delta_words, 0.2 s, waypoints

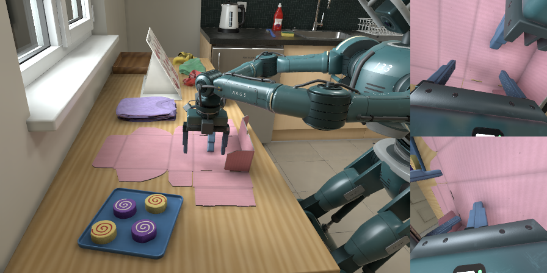R 35 472 893, -3 79 -61, -7 61 79, 0. L 14 442 829, -3 99 10, 100 3 4, 100. Base. Camera 488, 2 43 90, 100 -4 0

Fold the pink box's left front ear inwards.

R left 3 down 11 away 2 tipaway 1 L left 1 down 2 B500500500
